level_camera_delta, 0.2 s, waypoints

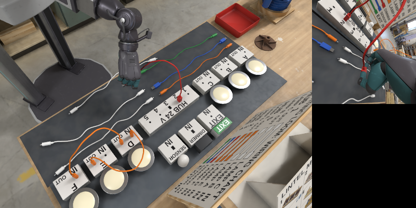R -100 682 474, -37 93 0, 35 14 -92, 0, tips 18 35 104, 19 60 104, 7 32 70, -8 28 67, -17 30 60. Base. Camera 769, 1 87 49, 100 -1 0

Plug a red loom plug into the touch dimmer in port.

R543494510510498482500t503517489i502484491m500500501r499500496l502500503
